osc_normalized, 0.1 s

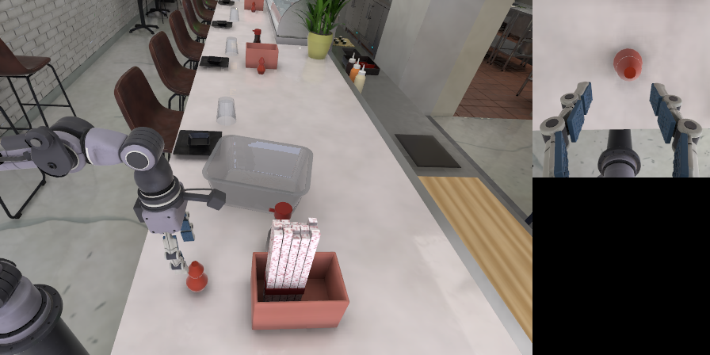R 285 -307 1180, 10 -10 -99, -73 -68 -1, 63. Camera 100 -630 1670, 61 47 -64, 66 -75 8

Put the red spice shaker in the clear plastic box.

[0.005, -0.028, 0.000, -0.010, -0.006, -0.015, -0.19]
